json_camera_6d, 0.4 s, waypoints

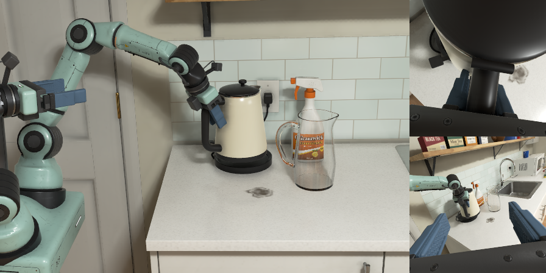R -295 -100 1375, 79 -18 58, 61 27 -75, 94. L 36 -45 1829, 42 73 54, 56 27 -79, 28. Camera 1722, -4 -93 -37
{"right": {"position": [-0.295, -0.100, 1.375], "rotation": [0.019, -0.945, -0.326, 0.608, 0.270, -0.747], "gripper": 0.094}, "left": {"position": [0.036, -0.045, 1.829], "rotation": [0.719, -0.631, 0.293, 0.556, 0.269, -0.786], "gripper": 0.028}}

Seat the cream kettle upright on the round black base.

{"right": {"position": [-0.296, -0.100, 1.374], "rotation": [0.018, -0.945, -0.326, 0.608, 0.269, -0.747], "gripper": 0.094}, "left": {"position": [0.049, -0.054, 1.881], "rotation": [0.663, -0.675, 0.323, 0.619, 0.253, -0.743], "gripper": 0.000}}
